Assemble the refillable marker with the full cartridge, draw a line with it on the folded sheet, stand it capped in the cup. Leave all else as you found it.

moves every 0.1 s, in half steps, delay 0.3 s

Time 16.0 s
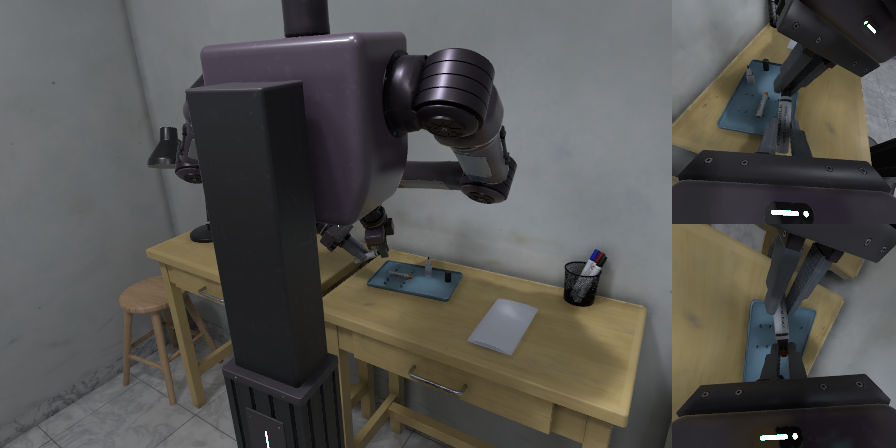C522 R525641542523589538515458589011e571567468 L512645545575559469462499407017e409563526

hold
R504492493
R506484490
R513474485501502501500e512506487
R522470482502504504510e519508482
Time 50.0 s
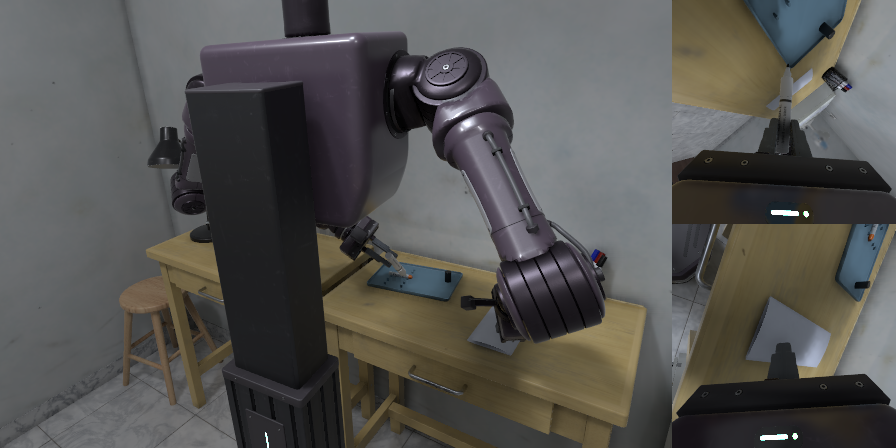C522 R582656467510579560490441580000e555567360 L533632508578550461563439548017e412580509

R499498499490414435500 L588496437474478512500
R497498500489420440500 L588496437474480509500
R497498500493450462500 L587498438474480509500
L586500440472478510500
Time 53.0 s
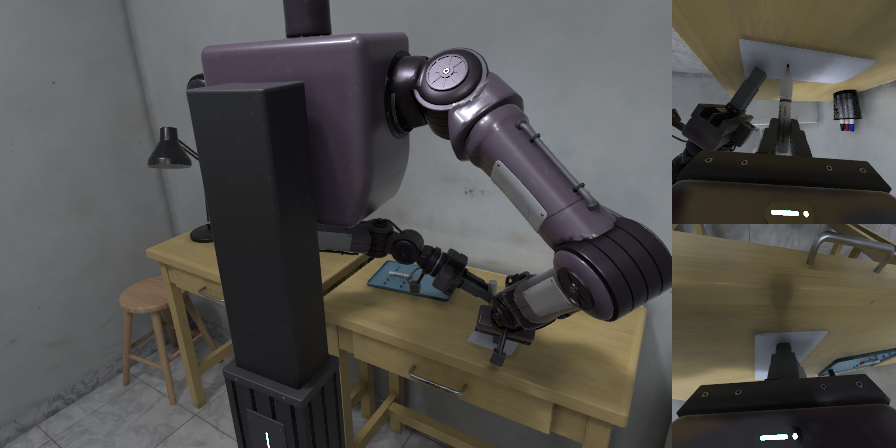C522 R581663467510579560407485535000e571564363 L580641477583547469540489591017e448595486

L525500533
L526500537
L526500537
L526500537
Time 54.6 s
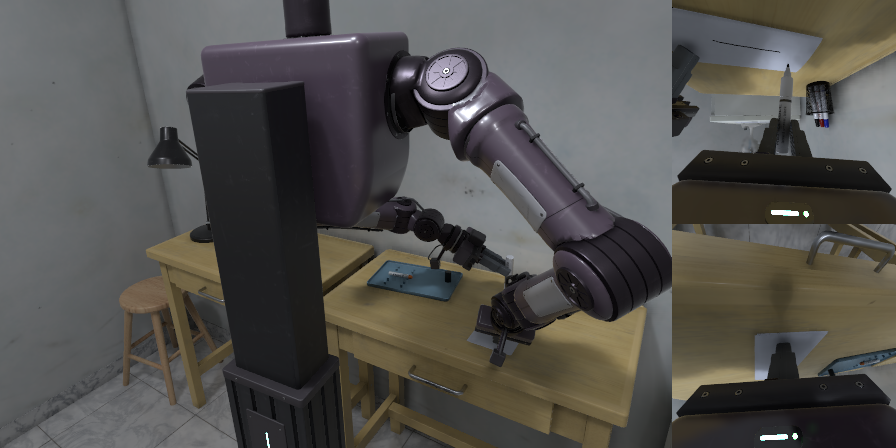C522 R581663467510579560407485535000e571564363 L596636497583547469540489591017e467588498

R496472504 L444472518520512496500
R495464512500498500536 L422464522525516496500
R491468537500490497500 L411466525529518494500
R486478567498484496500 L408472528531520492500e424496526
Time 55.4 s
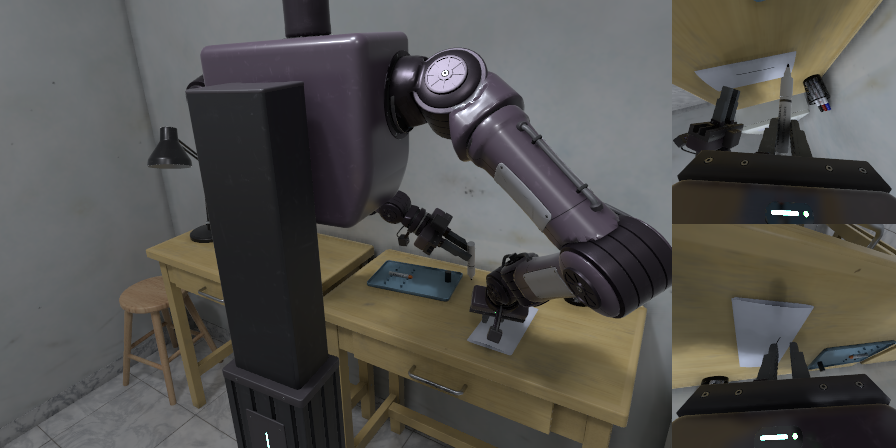C522 R578655481506580560404488525030e575568369 L569626505580552469555460573017e442589506

R481482603498476493500 L408528528529520494500
R479482605498476493500 L411536528531520492500
R481482603497476495500 L417544528529518494500
R482482602497476495500 L423548523528518495500
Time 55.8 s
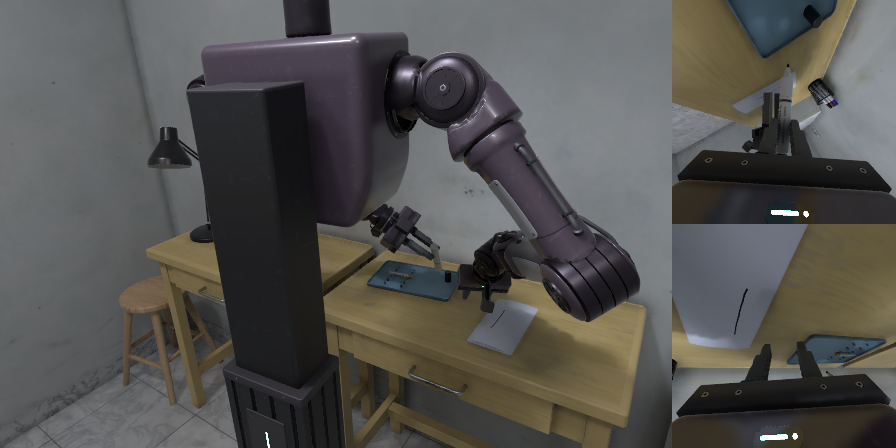C522 R575653504499580560400493507036e577580387 L549630512577556470563443553017e424584510

R483490595500476494500 L442538518522514496500
R484502582500478494500 L462526509521512494500
R489512554498482496500 L482512503542532486500
R493516529500488497500 L496502499568554477500
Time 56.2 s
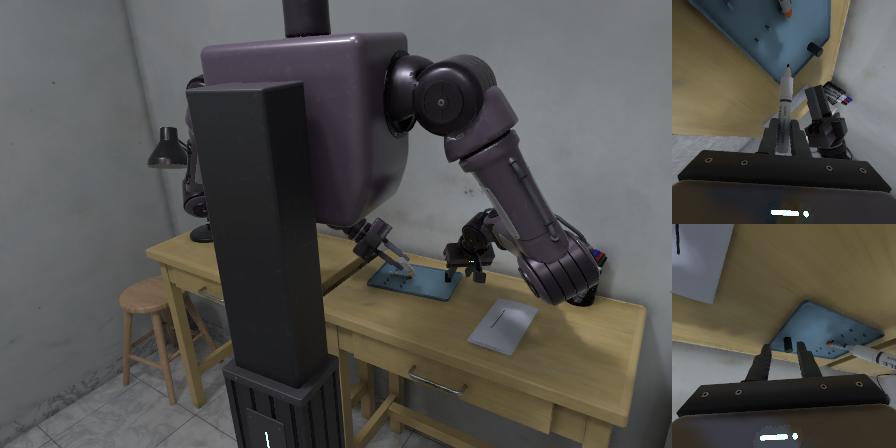C522 R571650527492581558401498489036e578586410 L533639517576559472565431531017e413579511

R496512510 L501498499581562472500
L500498497583564469500
L500498497582566468500
L499498499580566470500
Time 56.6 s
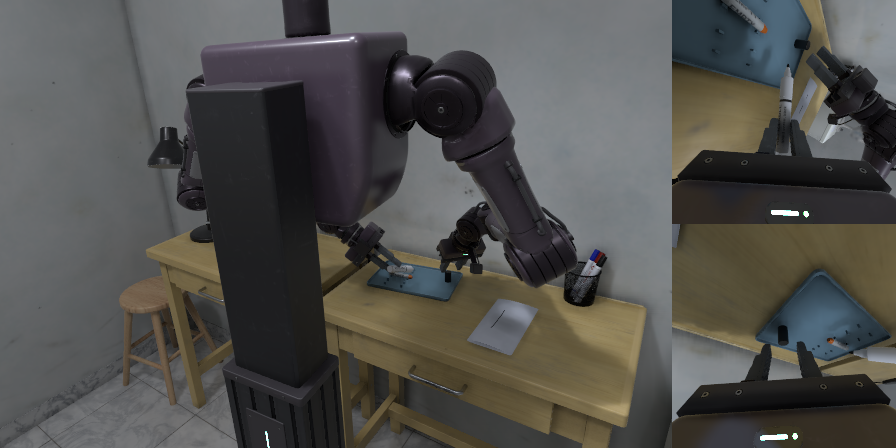C522 R569653536488582556402500479036e577586420 L531641518575560473555420476017e411575515

L499500499582564471500
R501498499 L499500499583564469500
L500498497583564469500
L500498500576560471500
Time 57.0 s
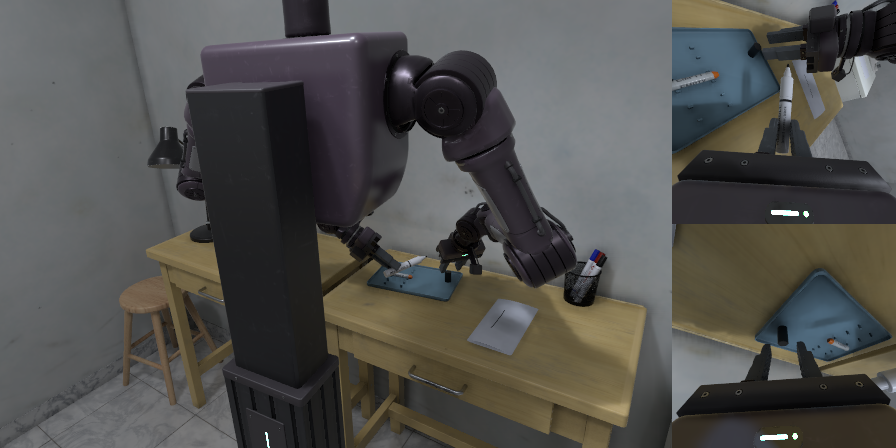C522 R569653536488582556402500479036e577586420 L531641518575560472510448415017e411570520

L500498500547538483500
hold
L500498497503502500500
hold
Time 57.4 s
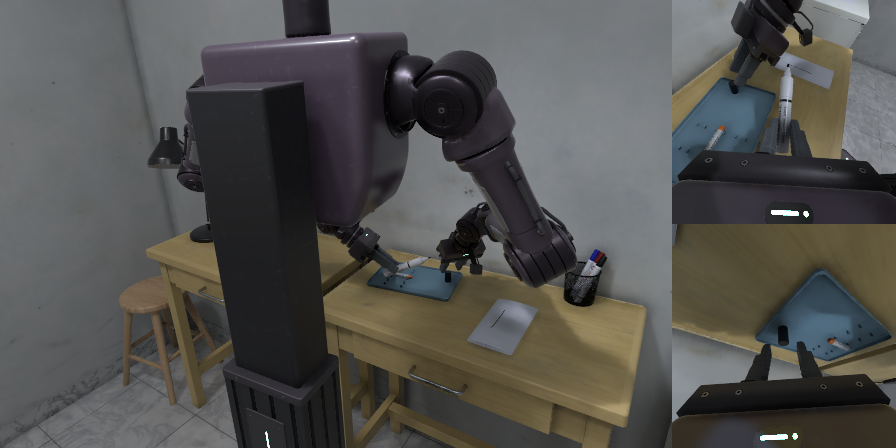C522 R569653536488582556402500479036e577586420 L531641518576560473467499406017e411567524

hold
hold
L500500497
R500500497 L501500496
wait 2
R500498497
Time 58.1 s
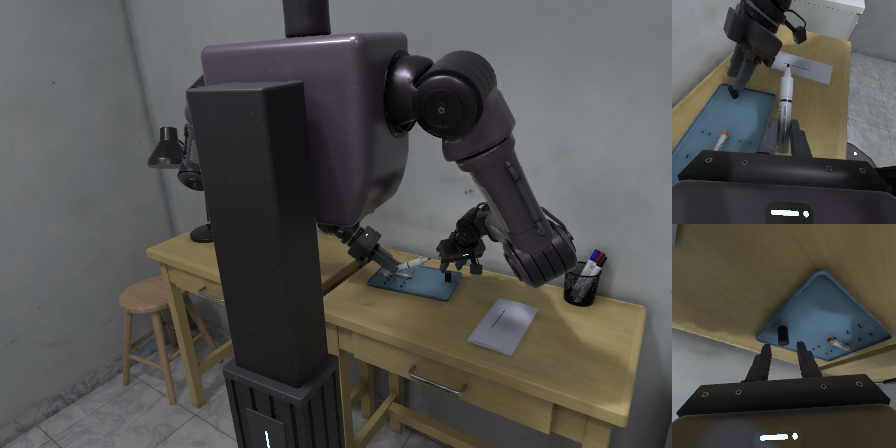C522 R569653536488582556402500479036e577586419 L531641518575560473466500406017e411567524

hold
R500502500
R498510506
R497520513500498500500
R495528517
R495526517
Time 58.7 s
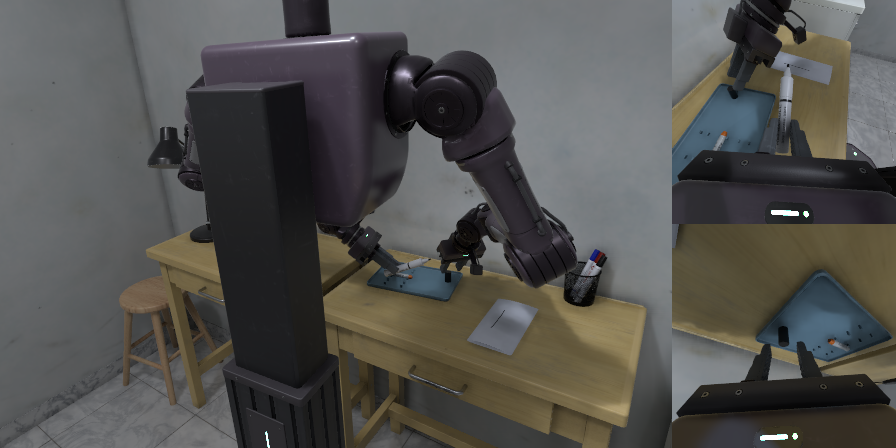C522 R569654536488582556402500480036e577587420 L531641517575560473466500406017e411567524

R498518511
R499510504
hold
R499498499
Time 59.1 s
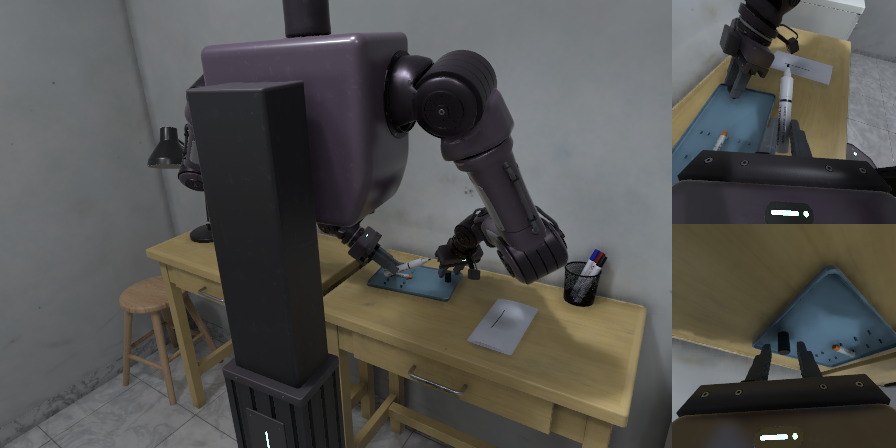C522 R569659540487582556402500479036e575587425 L531641518575560473466500406017e411567524

R499498499500500500464
hold
hold
hold
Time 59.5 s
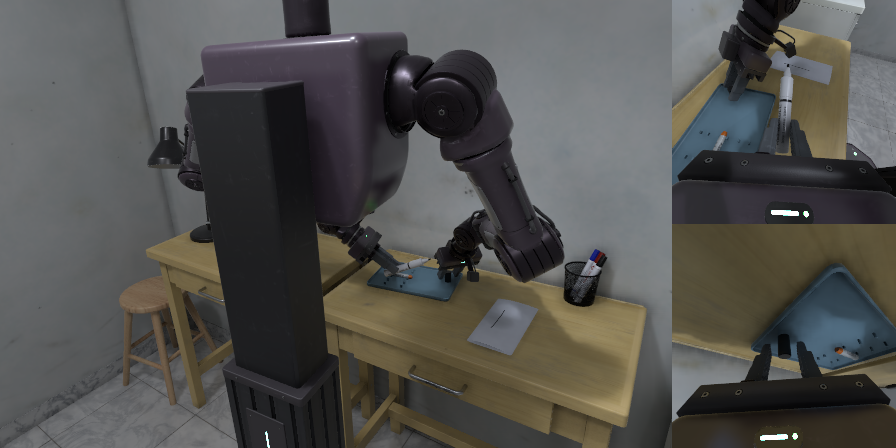C522 R569660540488582556402500479036e575587425 L531641517575560473466500406017e411567524

hold
hold
hold
hold
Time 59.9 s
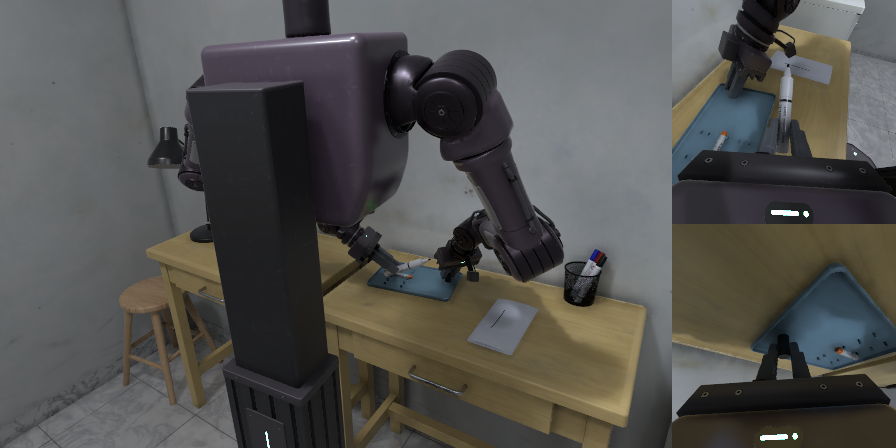C522 R569660540488582556402500479017e575587426 L531641518575560473466500406017e411567524

R500490497
R500478497
R500464494500502500500
R498450490500502503500
R493440472501506514500
R487438451501512523500
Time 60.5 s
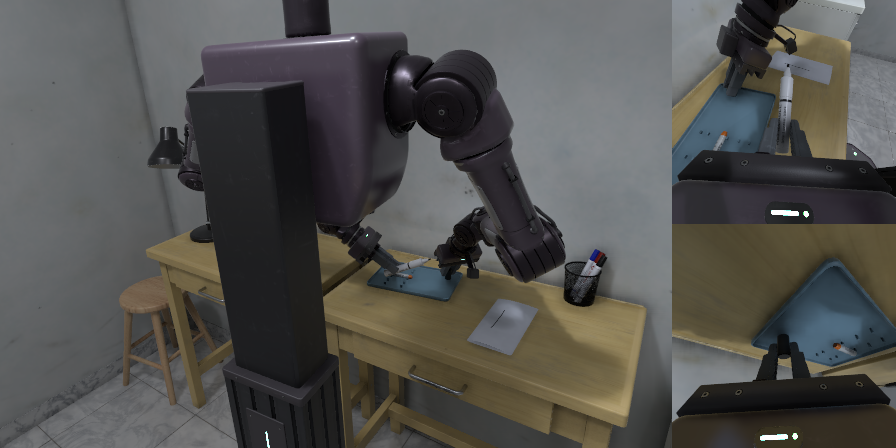C522 R568656540488582556402500479017e576587424 L531641518575560473466500406017e411567524

R485436436502516528500
R483436429502518534500e502494432
R481440425502518534500
R481444422502518534500
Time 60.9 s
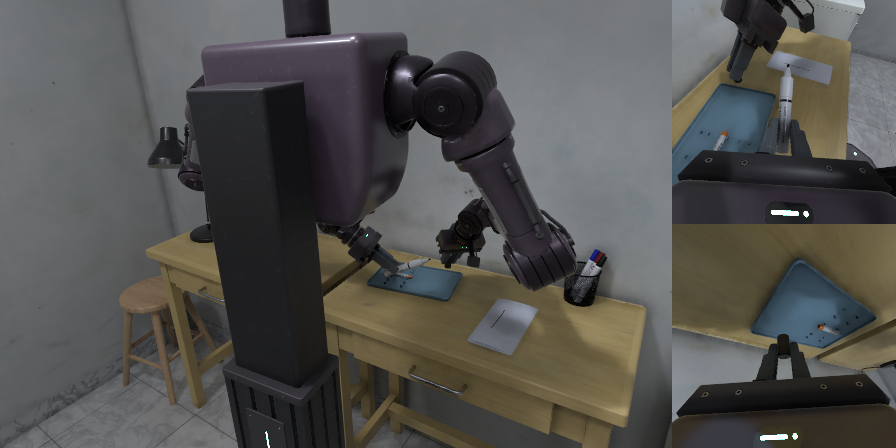C522 R566642531481579558402486487017e576587413 L531641518575560473466500406017e411567524

R476456428501518535500
R471468439502516534500
R471484464502512525500
R477498487498514520500
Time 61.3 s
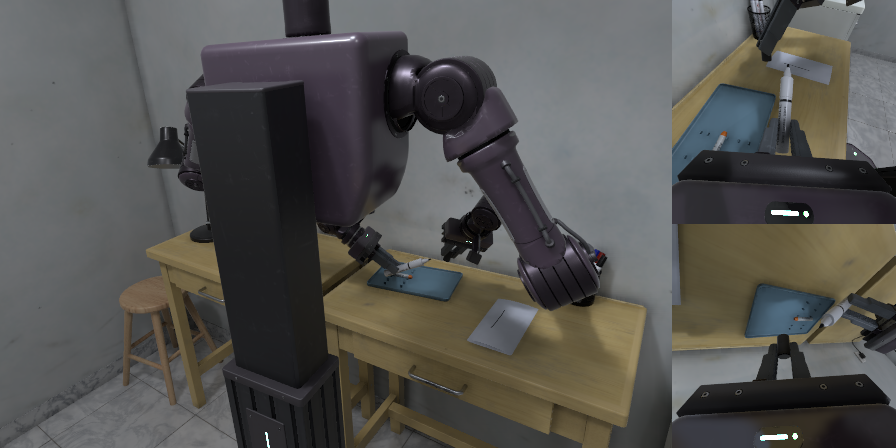C522 R562630514470572562408461501017e575584396 L531641517575560473466500406017e412567524

R486502501485536538500
R494500500470560561500
R499498499463570569500 L499498499
R497500497464566565500
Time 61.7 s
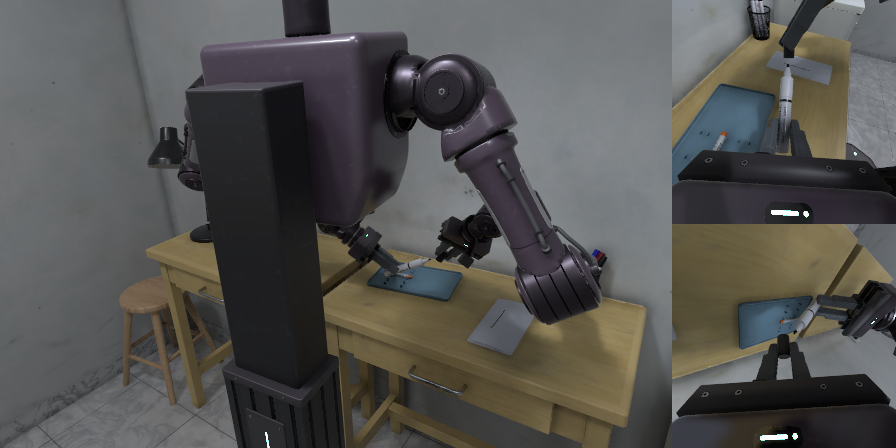C522 R557629510465567566421441518017e569585391 L531641517575560473466500406017e412567524

R497500497477542541500
hold
hold
hold
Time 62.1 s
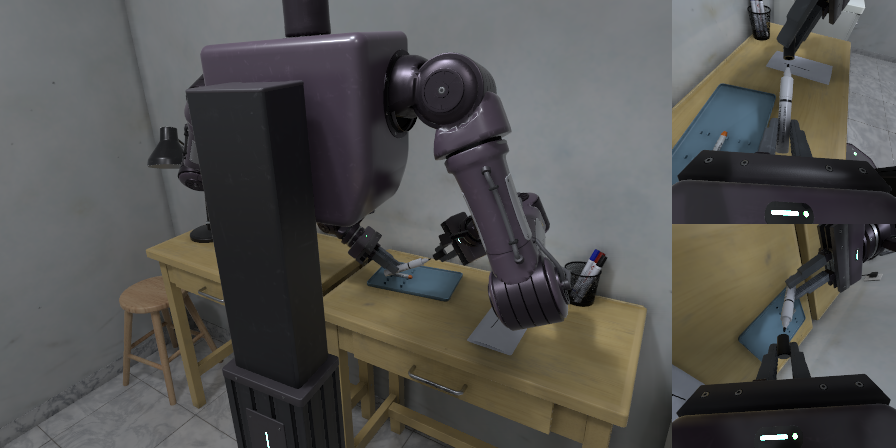C522 R557629510465567565469426560017e561589393 L531641517575560473466500406017e412567524

R494502500501500501500
R487506502
R480508504
R476508506
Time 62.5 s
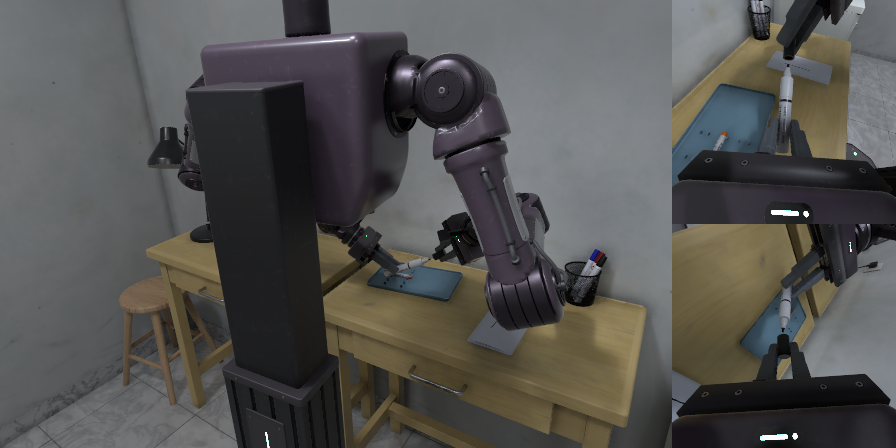C522 R557629510464567565471426560017e561589393 L531641518575560473466500406017e412567524

R479506506
R483506504
R490508502
R494510500501502501500
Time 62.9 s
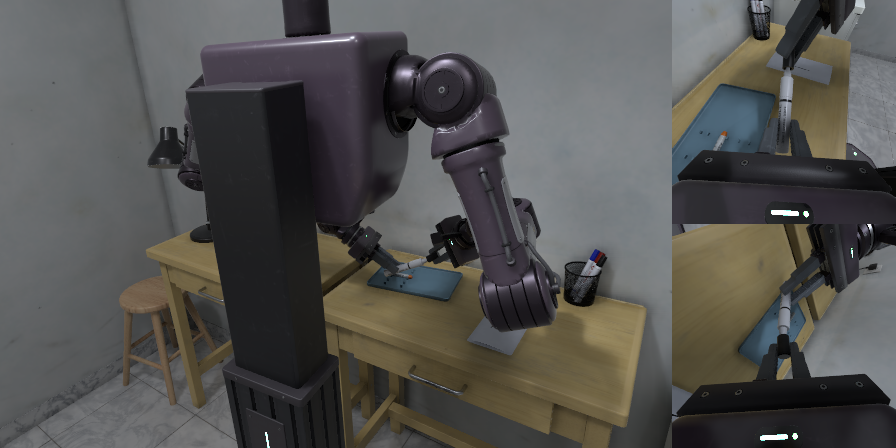C522 R552631512464567566471425560017e559590393 L531641517575560473466500406017e412567524

R493508502505502515500
R492506501509500526500
R489504501
R483504504503500505500
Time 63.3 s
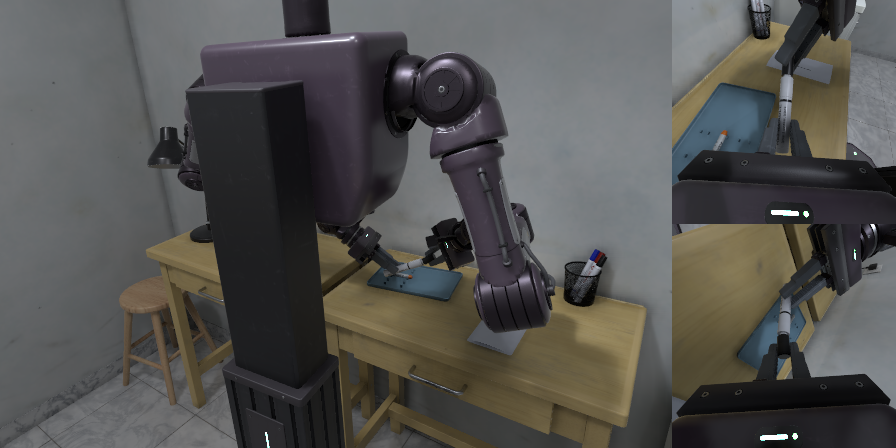C522 R551633512462564567475423559017e557590394 L531641518575560473466500406017e412567524

R471510506
R462514509
R461512508
R465512506
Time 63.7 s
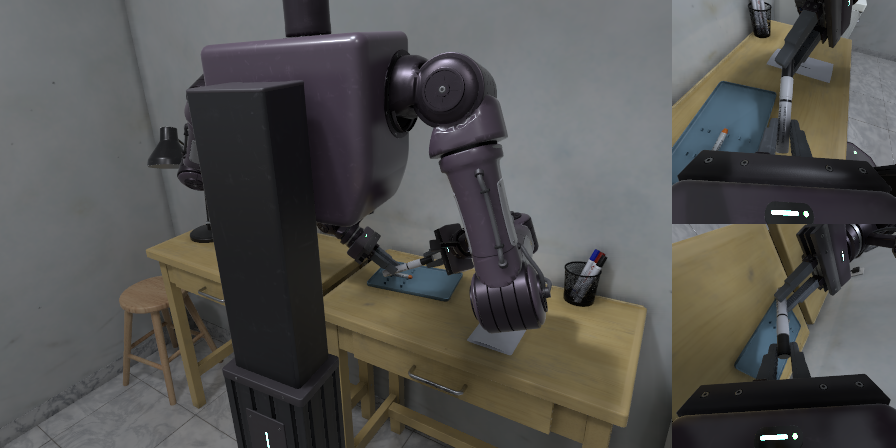C522 R549634513458558569481420556017e555591394 L530642518574561473467500406017e411567524

R476506503
R487500499
R502494494
R515490489
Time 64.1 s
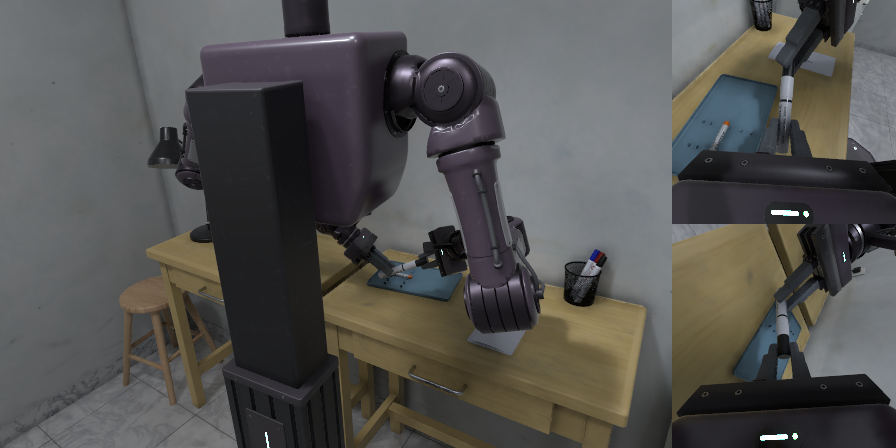C522 R547635514458559569481420556017e554591394 L528643519573563474467500406017e410566524

R518490489
R517492493
hold
hold
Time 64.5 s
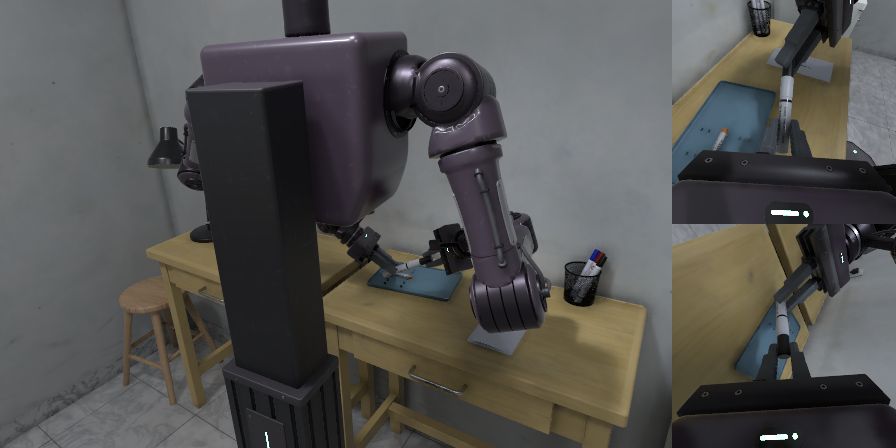C522 R550633512457558569481419556017e556590394 L531641517575561473466500406017e412567524

hold
L494500500500500500519
hold
hold
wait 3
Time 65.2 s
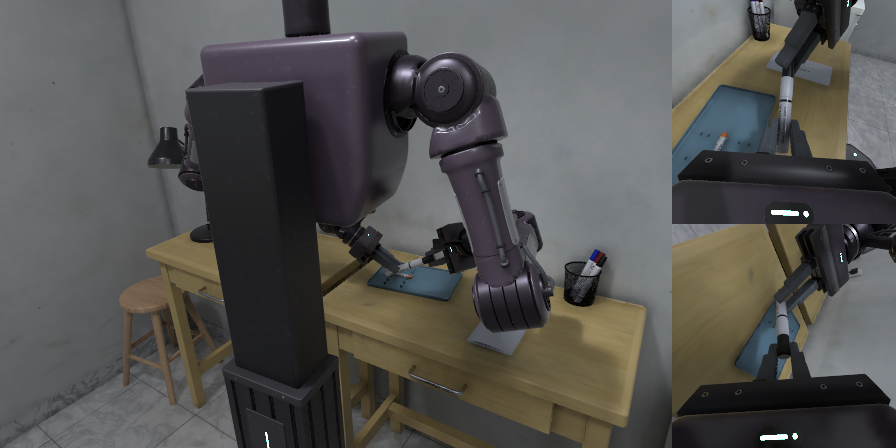C522 R551633512456558569481419556017e557590394 L532641517575560473466500406017e412567524

hold
L499500499
R500498497 L494496500
L487490502
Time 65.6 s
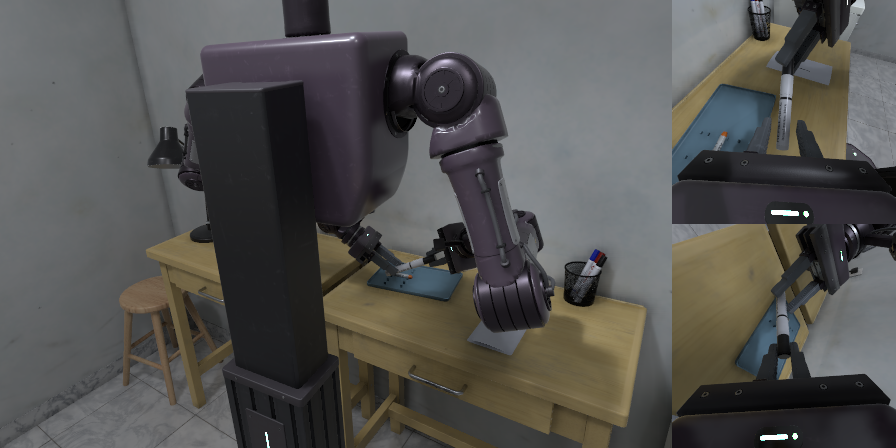C522 R551633512457558569481419556017e557590394 L531641518575560473466500406036e412567524

L475480507
L461468511
R510496498498500496500 L450458517502500504524
R527494497497500492500 L446450522505500510500
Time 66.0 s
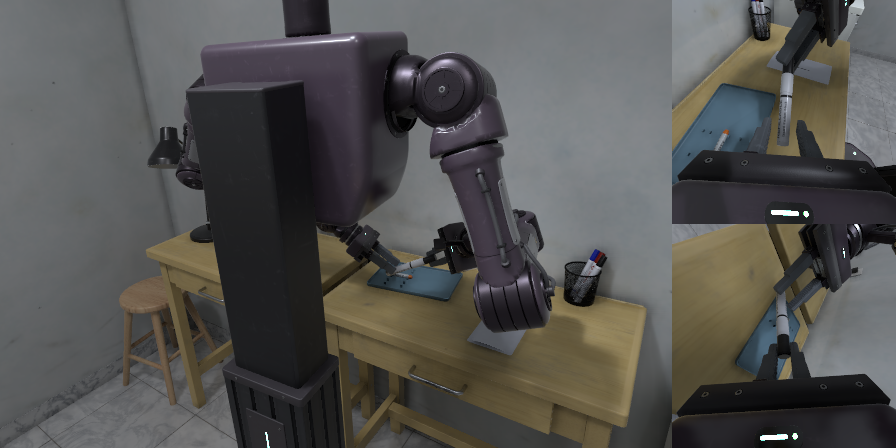C522 R551633512457558569481419556017e557590394 L528639519575560473466500406036e409565524

R551490497495498482500 L443444525505500515500
R581486497493498472500 L444438528507502522500
R602482494489498467500 L450446523508502521500
R606480492486500464500 L464460516505500515500
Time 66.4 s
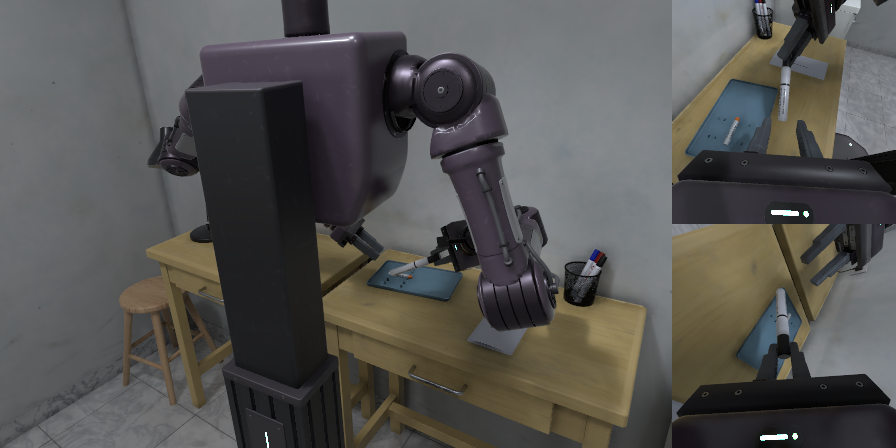C522 R557632512461563567475423558017e561589394 L517628524571566475466500406036e399554525

R606478492488500462500 L479478508503500508500
R604474494489498464500 L492490503
R604472494489498464500
R603470492488498462500
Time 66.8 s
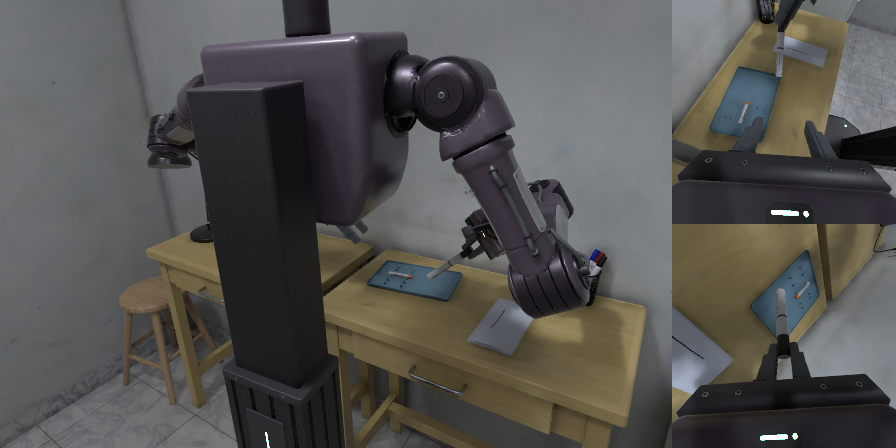C522 R580628511479577561455437564017e574585397 L509620528563575478466500406060e395545526

R603468492488500462500
R603466492489500464500
R602462494489498464500
R602460494488498462500
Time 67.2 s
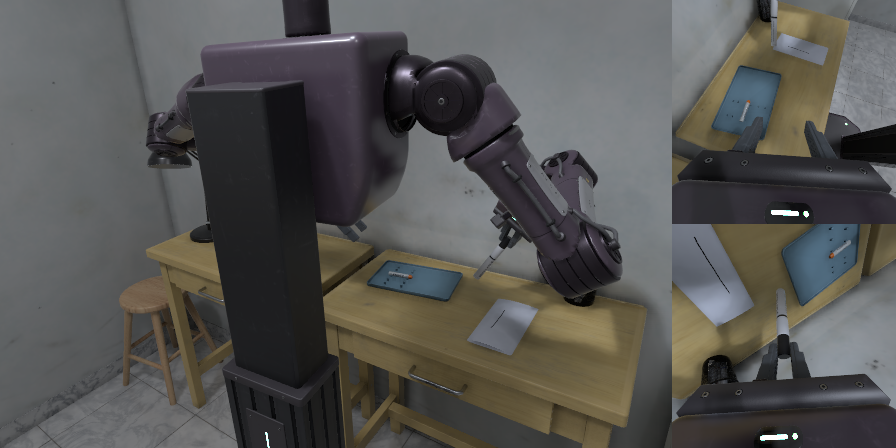C522 R604621510502585553440458568017e586579401 L508619528563575478466500406060e395545526

R599460494488500462500
R597458493489500464500
R583462494491498471500
R559470496493498478500
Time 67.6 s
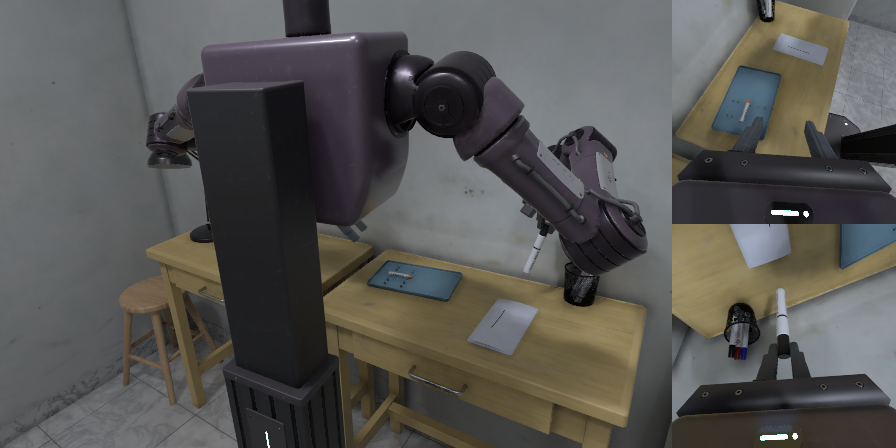C522 R626613509525585546431483570017e594572405 L508619528563575478466500406060e395545526

R532482497496500486500
R511492496
hold
hold
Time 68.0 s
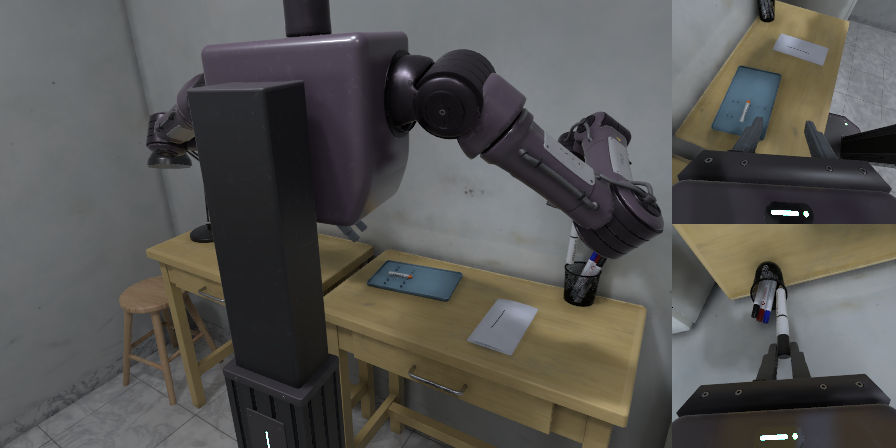C522 R641607508539582541428499570017e598568406 L509619528563575478466500406060e395545526

hold
hold
R497498500
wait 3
R496506496
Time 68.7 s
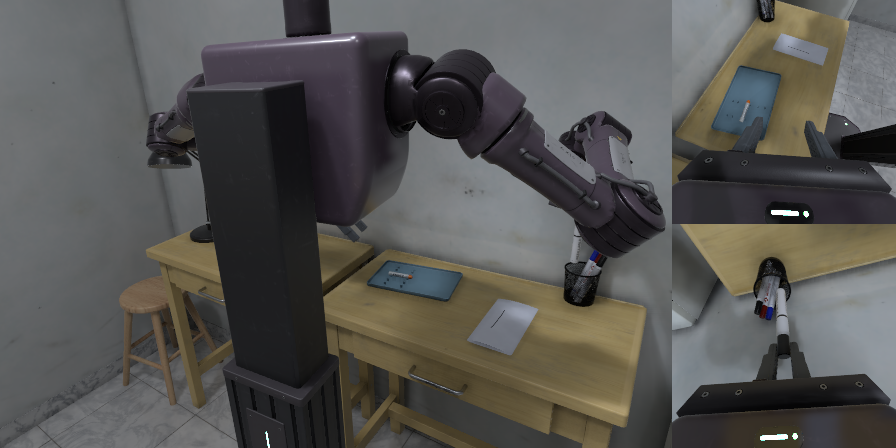C522 R641607508539582541428499570017e598567406 L508619528563575478466500406060e395545526

R497516495
R498534493500500497500
R498552493
R498564496
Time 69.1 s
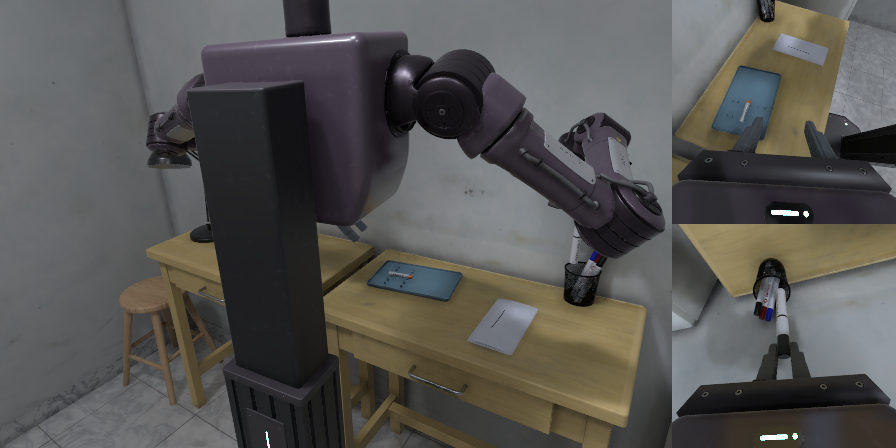C522 R641609508539582541428499570017e598568405 L508619528563575478466500406060e395545526

R500568497
R499564499
R497556497
R497542497
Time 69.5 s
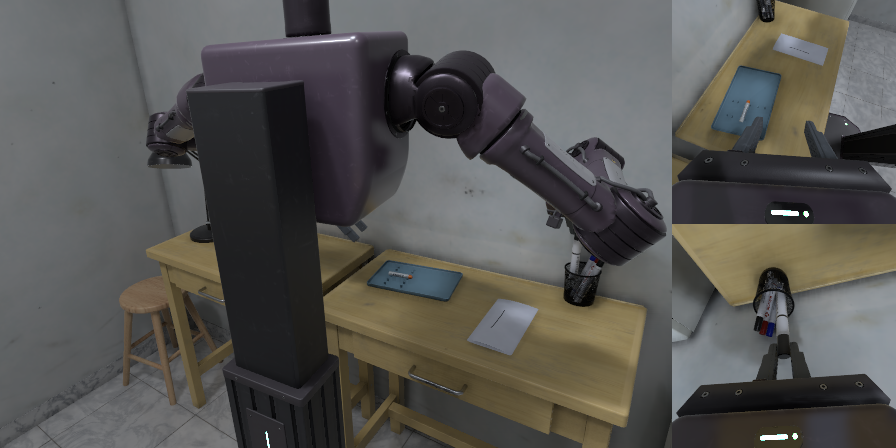C522 R641622507540582541428500570017e596569402 L508619528563575478466500406060e395545526

R497528497
R499516499
R499508499
R499502499
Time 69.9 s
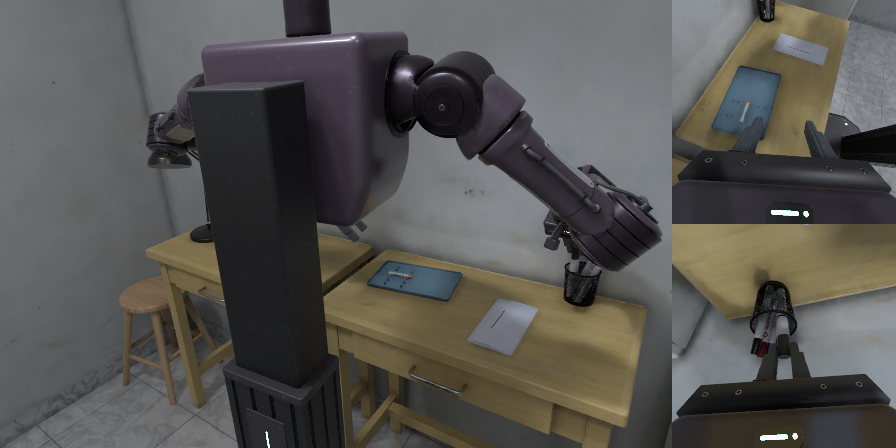C522 R641632507540582541428500570017e594571401 L508619528563575478466500406060e395545526

hold
hold
R499498499500500500517
hold
hold
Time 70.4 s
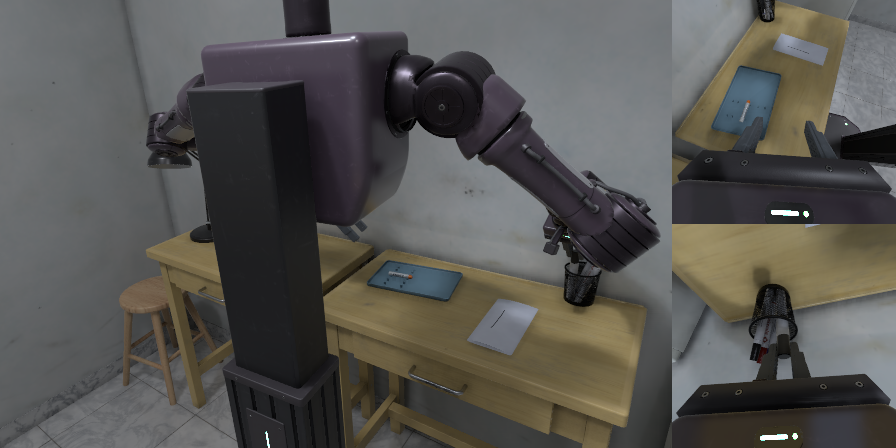C522 R640634507540582541428500570017e594571401 L508619528563575478466500406060e395545526

hold
hold
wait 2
R495490493
R489480488
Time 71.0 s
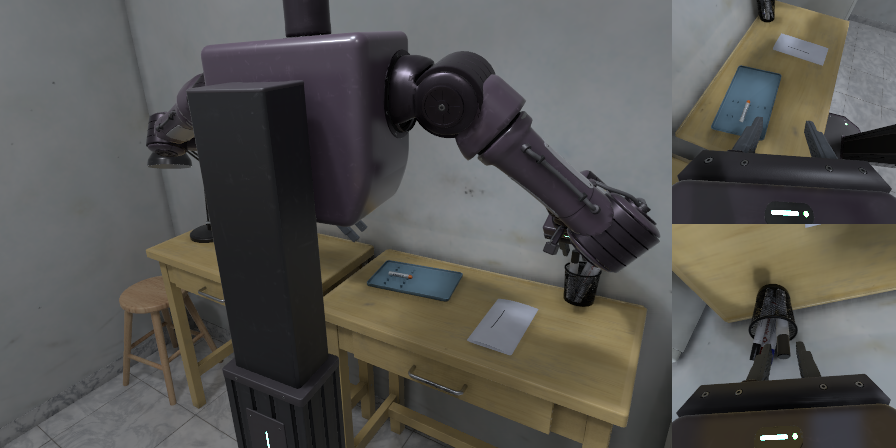C522 R640634507540582541428500570034e594571402 L508619528563575478466500406060e395545526

R482466481
R474454472500500500536
R465446461
R457444452
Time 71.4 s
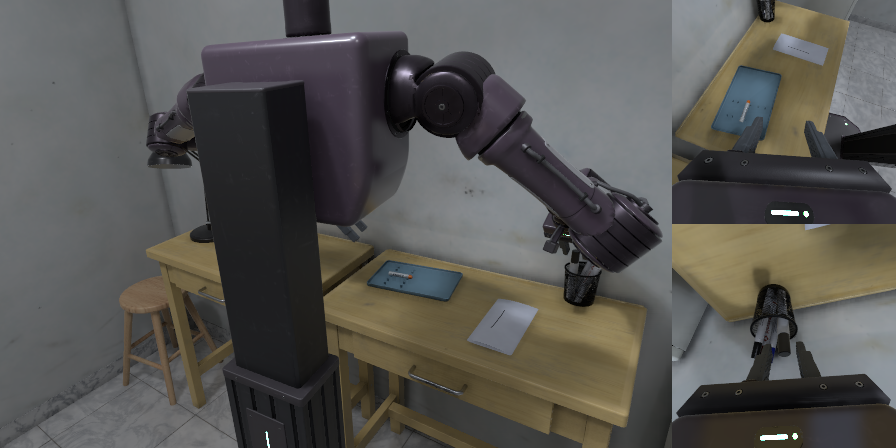C522 R639631506540582541428500570034e594570399 L509619528563575478466500406060e395545526

R453444442e504468450
R450446439
R460458451
R474472469
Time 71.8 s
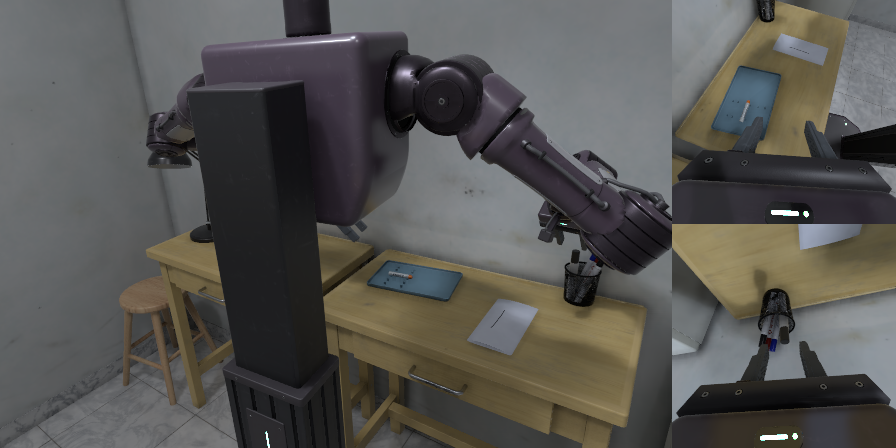C522 R631619497540581542428500570058e595564388 L508619528563575478466500406060e395545526

R488488484
hold
R499498499
hold
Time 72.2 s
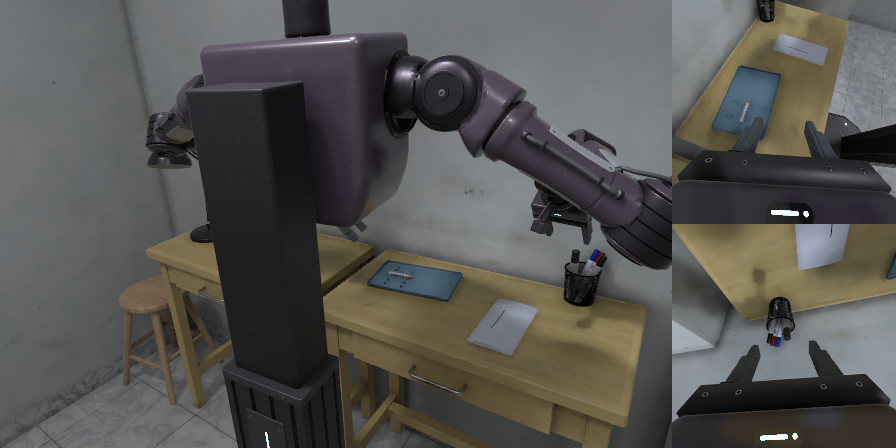C522 R624611488540581542428500570070e595559382 L508619528563575478466500406060e395545526

hold
hold
hold
hold
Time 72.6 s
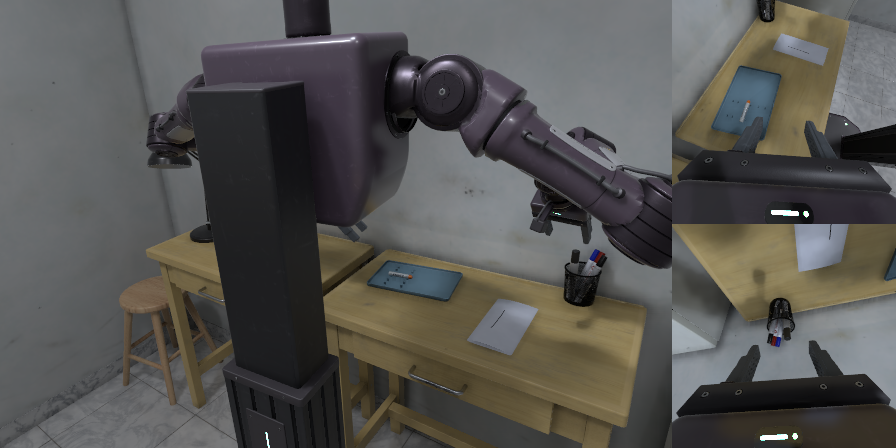C522 R624611488540582541428500570070e595559382 L509619528563575478466500406060e395545526

hold
hold
hold
hold
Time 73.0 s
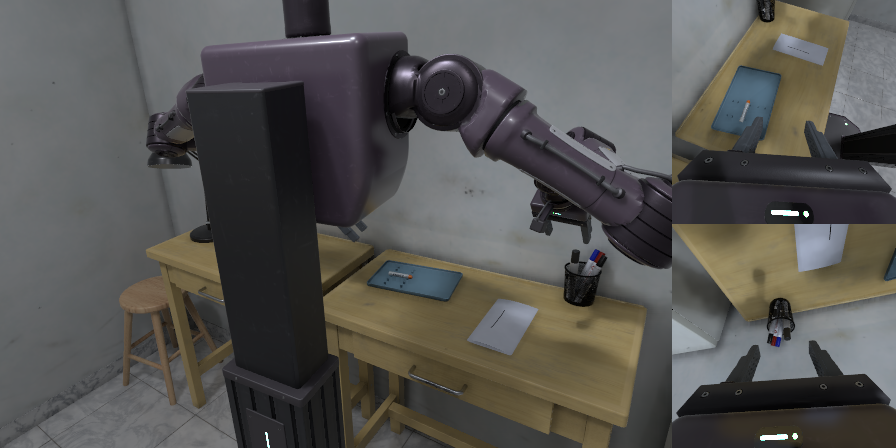C522 R624611488540582541428500570070e595559382 L508619528563575478466500406060e395545526

hold
hold
hold
hold
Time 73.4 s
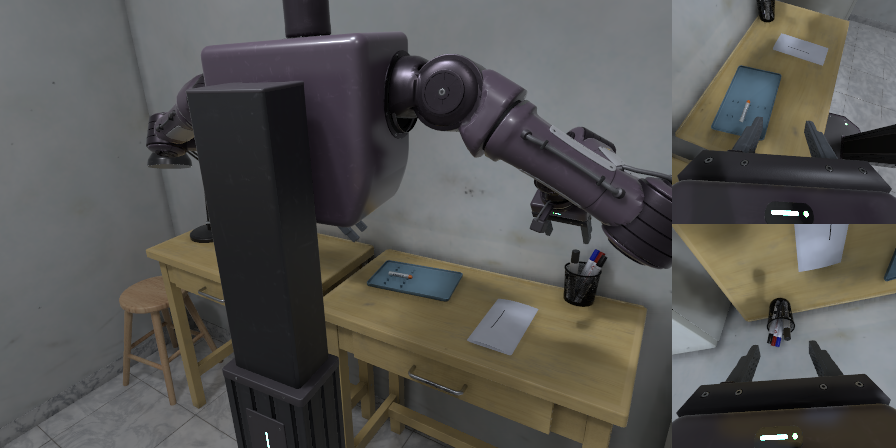C522 R624611488540582541428500570070e595559382 L508619528563575478466500406060e395545526

done
